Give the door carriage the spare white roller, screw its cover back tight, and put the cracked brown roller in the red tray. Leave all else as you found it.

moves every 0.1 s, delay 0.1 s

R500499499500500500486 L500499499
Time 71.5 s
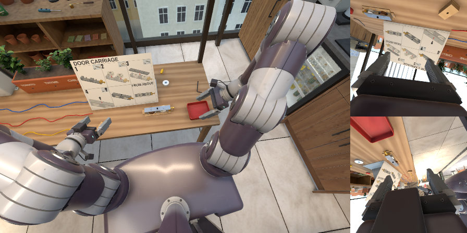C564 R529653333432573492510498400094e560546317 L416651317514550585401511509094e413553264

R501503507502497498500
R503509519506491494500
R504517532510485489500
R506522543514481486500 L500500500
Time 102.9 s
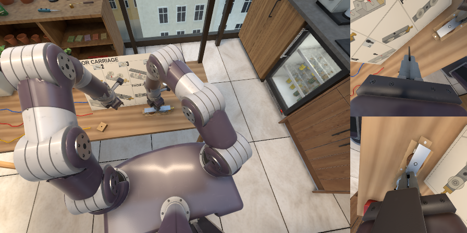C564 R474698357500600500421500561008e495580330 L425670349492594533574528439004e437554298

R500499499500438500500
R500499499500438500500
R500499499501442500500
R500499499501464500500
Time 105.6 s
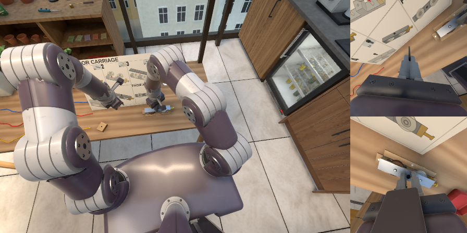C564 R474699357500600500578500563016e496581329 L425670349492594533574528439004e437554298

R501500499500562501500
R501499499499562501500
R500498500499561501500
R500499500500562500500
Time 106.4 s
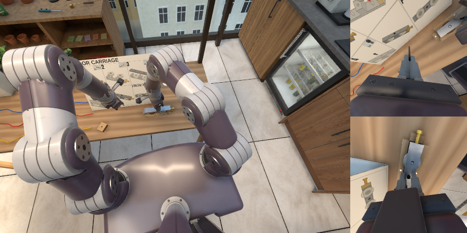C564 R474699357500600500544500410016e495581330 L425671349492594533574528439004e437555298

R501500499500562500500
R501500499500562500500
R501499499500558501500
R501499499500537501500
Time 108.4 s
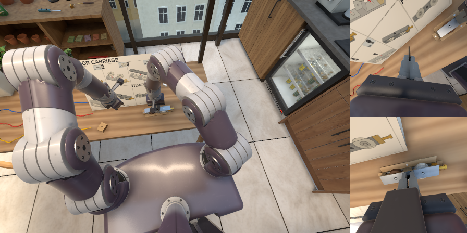C564 R474699357500600500597500524008e496581330 L425671349492594533574528439004e437555297

R501499499500438499500
R501499499501438500500
R501499499501438500500
R501499499501438499500
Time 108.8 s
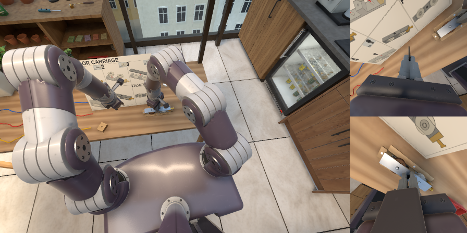C564 R474699357499600500542500591008e496581330 L425671349492594533574528439004e437555297

R501499499501438499500
R501499499500438499500
R501499499500438500500
R501499499501438500500
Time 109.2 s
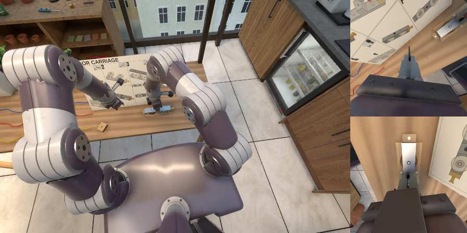C564 R474699357500600499456501590008e496581329 L425671349492594533574528439004e437555297

R501499499501438500500
R501499500501438500500
R501499500501438500500
R501499500501438500500
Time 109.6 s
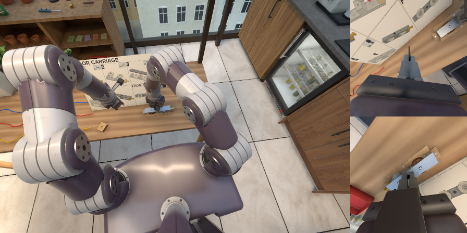C564 R474699357500600500402500521008e496581329 L425671349492594533574528439004e437555298

R501499500501443499500
R501499500500463500500
R501499500500485500500
hold
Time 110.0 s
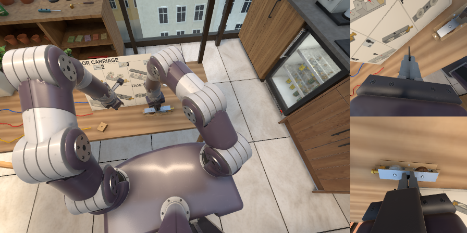C564 R474699357500600500410500457008e496581329 L425671349492594533574528439004e437555298

hold
R501499499500526500510
R501499499500551500508
R501499499500561500500
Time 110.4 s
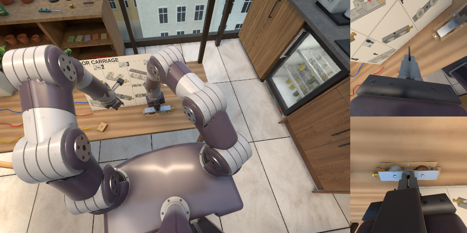C564 R474699357500600500402500478017e496581329 L425671349492594533574528439004e437555298

R501499499500562501500
R500499499500562501500
R500499499500562500500
R501499499500562500500
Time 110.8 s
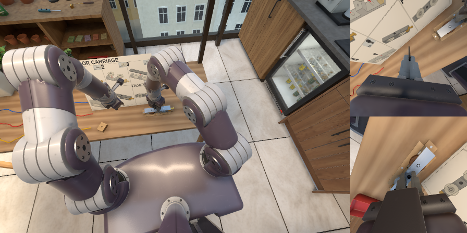C564 R474699357500600500422500562016e496581329 L425671349492594533574528439004e437555298

R501500499500562500500
R501500499499562501500
R501499499499562501500
R501499499500562500500
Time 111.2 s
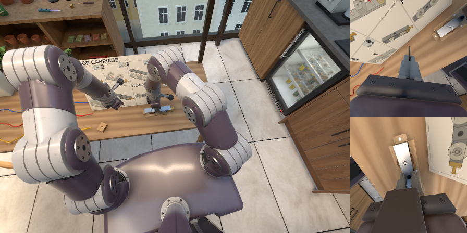C564 R474699357500600500500500600016e496582329 L425671349492594533574528439004e437555298

R501499499500562500500
R500499499500562501500
R500499499499562501500
R501500499499562501500
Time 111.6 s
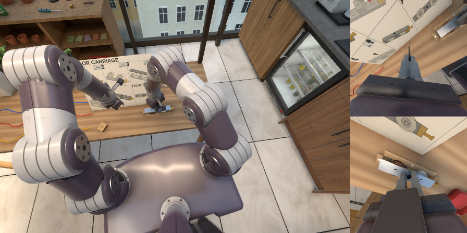C564 R474699357500600500578500562016e496581329 L425671349492594533574528439004e437555298

R501499500500562500500
R501499500500562500500
R500499499500562501500
R501499499500561501500
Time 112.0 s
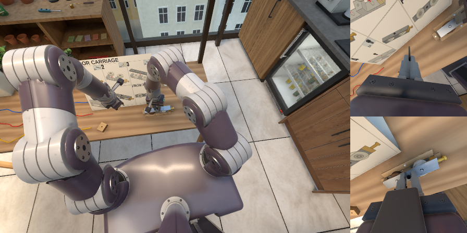C564 R474699357500600500597500478016e496582329 L425671349492594533574528439004e437555297

R501499499500561501500
R501499499500562500500
R500499499500563500500
R500499499500563501500
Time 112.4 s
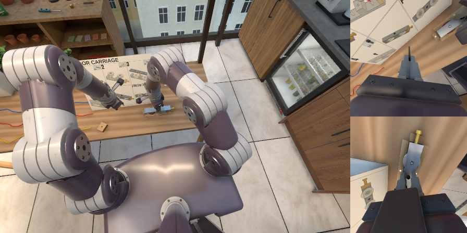C564 R474699357500600500543500410016e496582329 L425671349492594533574528439004e437555297

R500499500500562501500
R501499500500561501500
R501499499500558500500
R501499499500537500500
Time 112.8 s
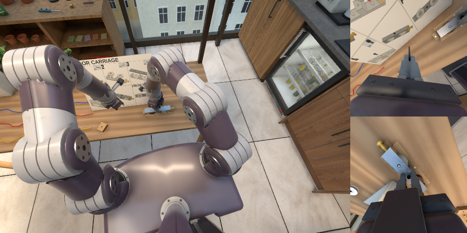C564 R474699357500600500457500410016e496582329 L425671349492594533574528439004e437555297

R500500499500514500500
hold
R501499499
R501499499500495500484
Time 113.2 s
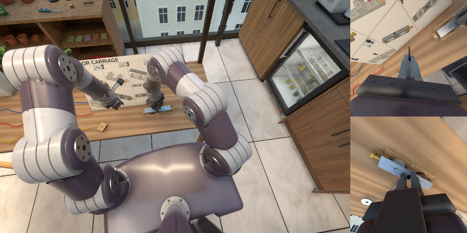C564 R474699357500600500438500422016e496582329 L425671349492594533574528439004e437555297

R501499499500475500500
R501499499500453500500
R501499499501441500500
R501499499501438500500
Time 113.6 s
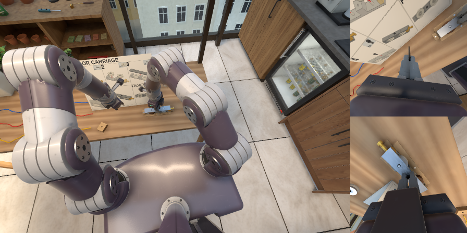C564 R474699357500600500490500401009e496582329 L425671349492594533574528439004e437555297

R501499499500438500500
R501499499500438499500
R501499499500438499500
R501499499500438500500
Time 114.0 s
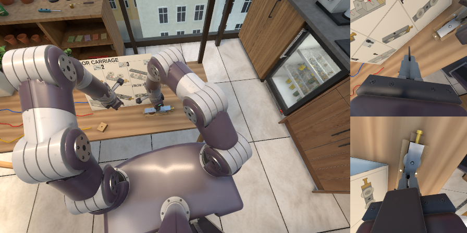C564 R474699357500600500563500423009e496582329 L425671349492594533574528439004e437555297

R501499499500438500500
R501499499501438500500
R501499499501438500500
R501499499500438499500
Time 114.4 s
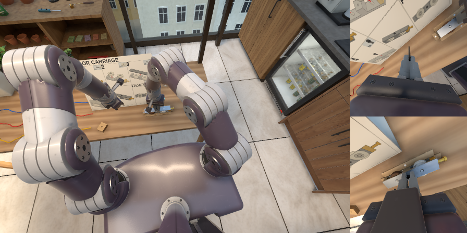C564 R474699357499600500600501501009e496582329 L425671349492594533574528439004e437555297

R501499499500438499500
R501499499501438500500
R501499499501438500500
R501499499501438499500
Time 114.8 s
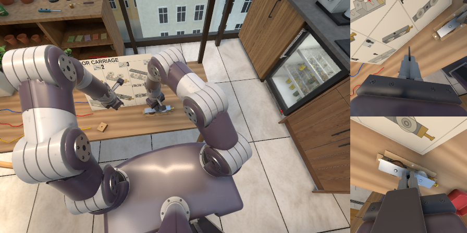C564 R474699357499600500562501579009e496582329 L425671349492594533574528439004e437555297

R501499499501438499500
R501499499501438499500
R501499499500438499500
R501499499500438500500
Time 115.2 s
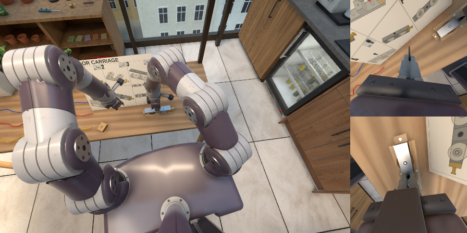C564 R474699357500600500477500597009e496582329 L425671349492594533574528439004e437555297

R501499499501438500500
R501499499501438500500
R501499499501438500500
R501499499500438500500
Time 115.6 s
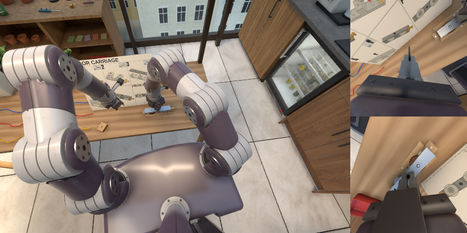C564 R474699357500600500409500542009e496582329 L425671349492594533574528439004e437555297

R501499500501438500500e498499503 Le500501500
R501499500501442500500
R501499500501463500500
R501499499500486500500
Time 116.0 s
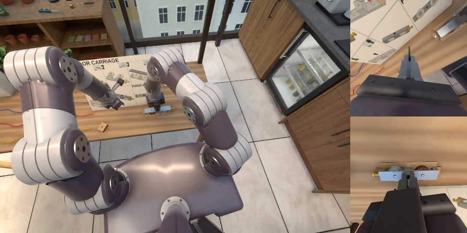C564 R474700357500600500408500461009e496582329 L425671349492594533574528439004e437556297

hold
hold
R501499499500524500510
R501499499500549500507
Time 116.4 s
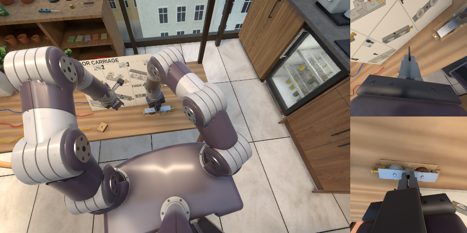C564 R474700357500600500409500459009e496582329 L425671349492594533574528439004e437556297

R501499499500560500500
R500499500500561500500
R500499500500561500500
R501500499500560500500
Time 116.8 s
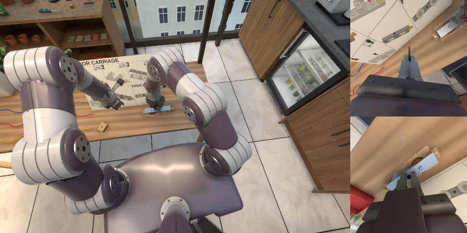C564 R474700357500600500409500541016e496582329 L425671349492594533574528439004e437556297

R501500499500561501500
R501499499500561501500
R500498499500561500500
R500499499499560500500
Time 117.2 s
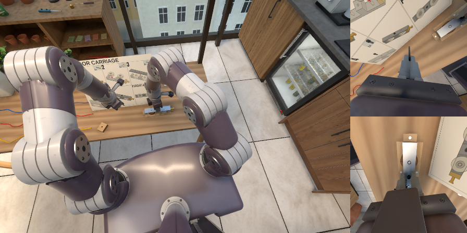C564 R474700357500600500474500596016e496582329 L425671349492594533574528439004e437556297

R500499500500561501500
R501499500500561501500
R501499499500561500500
R501500499499560500500
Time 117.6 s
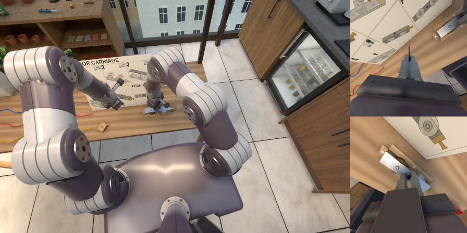C564 R474700357500600500566500575016e496582329 L425671349492594533574528439004e437556297

R501500499500560501500
R501499499500561501500
R501499499500561501500
R501499499499560501500
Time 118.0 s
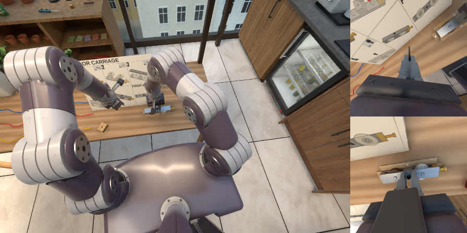C564 R474700357500600500600500508016e496582329 L425671349492594533574528439004e437556297

R501499499499560500500
R500499499500560500500
R500499499500561500500
R501499499500557501500
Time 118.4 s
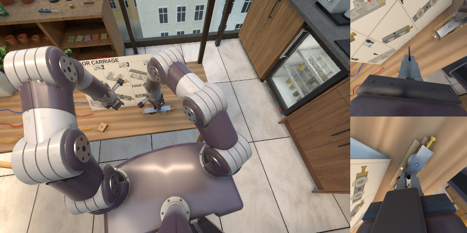C564 R474700357500600500570500429016e496582329 L425671349492594533574528439004e437556297

R501499499500536501500
R501500499500514500500
hold
hold
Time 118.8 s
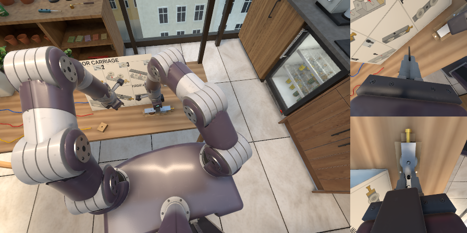C564 R474700357500600500534500406016e496582329 L425671349492594533574528439004e437556297

R500499499501476500484
R500499499501451500500
R501499499500440500500
R501499499500439500500
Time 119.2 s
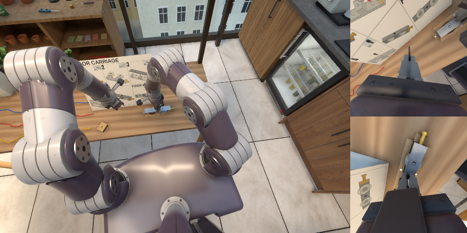C564 R474700357500600500571500430008e496582329 L425671349492594533574528439004e437556297

R501499499500440500500
R501498499501439499500
R501498499501439499500
R501499499500440500500
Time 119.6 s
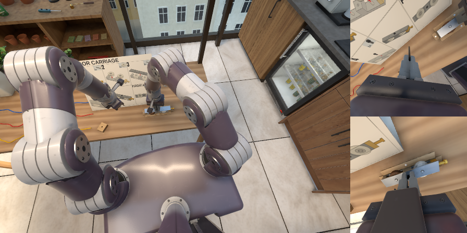C564 R474700357500600500600500510008e496582329 L425671349492594533574528439004e437556297

R501499499500440500500
R501499499501439499500
R501499499501439499500
R501499499500439499500
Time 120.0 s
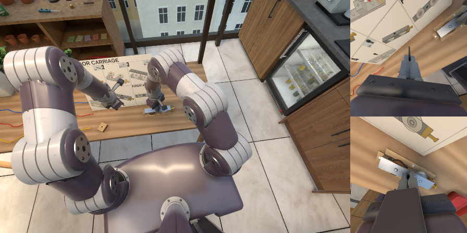C564 R474700357500600500556500583008e496582329 L425671349492594533574528439004e437556297

R501499499500440500500
R501499499501439500500
R501499499501439500500
R501499499501440499500
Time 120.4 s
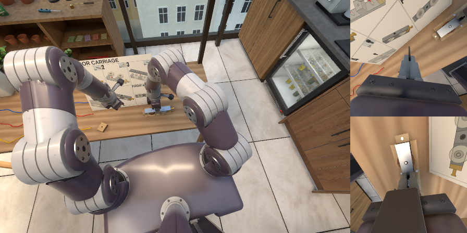C564 R474700357500600500473500596008e496582329 L425671349492594533574528439004e437556297

R501499499501439499500
R501499499501440500500
R501498499500440500500
R501498499500440500500
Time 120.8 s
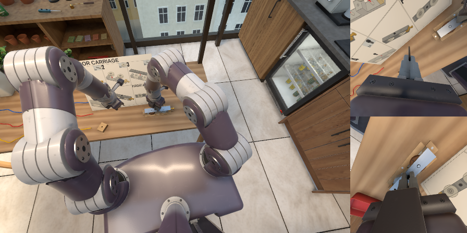C564 R474700357500600500409500541008e496582329 L425671349492594533574528439004e437556297

R501498499500439500500
R501498499500443500500
R501498499500463500500
hold
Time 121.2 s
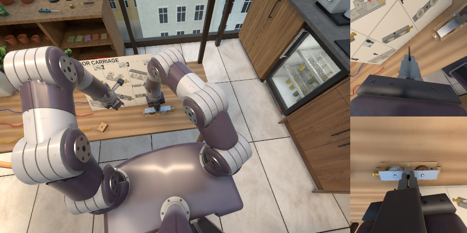C564 R474699357500600500408500461008e496582329 L425671349492594533574528439004e437556297

hold
hold
R500500500501500500532
hold
R500499499500500500500
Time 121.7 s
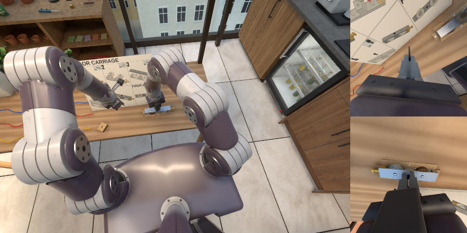C564 R474699357500600500410500456014e496582329 L425671349492594533574528439004e437556297

hold
R501499499500511500500
R501499499500531500500
R501499499500546501500
